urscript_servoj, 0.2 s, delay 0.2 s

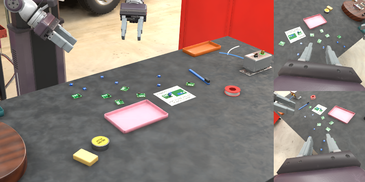R joints 23 12 64 97 107 48 8, 425 -170 1022, 55 54 -64, 70 -71 0, 46. L joints -3 12 70 83 126 40 17, 481 51 1020, 54 -54 -64, -71 -71 1, 46. Torso joints 848. Camera 1608 -882 1585, -67 57 -48, 64 77 2
servoj([0.3985, 0.2099, 1.1210, 1.6903, 1.8657, 0.8387, 0.1481]) # right
rq_move(129) # right
servoj([-0.0551, 0.2052, 1.2136, 1.4535, 2.2037, 0.6894, 0.2930]) # left
rq_move(131) # left
set_torso([0.848])

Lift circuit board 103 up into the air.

servoj([0.4008, 0.2079, 1.1230, 1.6887, 1.8614, 0.8390, 0.1512]) # right
servoj([-0.0549, 0.1960, 1.2295, 1.4419, 2.1974, 0.6870, 0.3006]) # left
set_torso([0.803])
